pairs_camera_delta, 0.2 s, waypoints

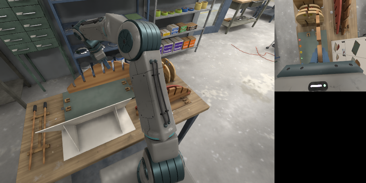R -171 -150 743, 30 53 79, 42 67 -61, 12. Base. Camera 1611, 0 -67 -74

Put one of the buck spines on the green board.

position x=-53 y=+7 z=+0 rotation rx=+0.0 ry=-0.7 rz=+0.0 grip=-12
